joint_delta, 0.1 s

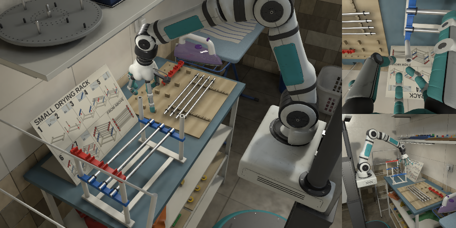R joints -12 17 102 -9 49 -19, 619 86 1128, 22 -7 -97, 80 58 13, 34, tips 0 -25 147, 113 -37 129, 15 20 147, -15 20 146, -111 -36 131. Torso joints 746. Base. Camera -2 918 1921, 38 -64 -67, -86 -51 0

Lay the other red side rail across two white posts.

R549522498491483498501i501500500m500500500r500500500l498499498 B500500500
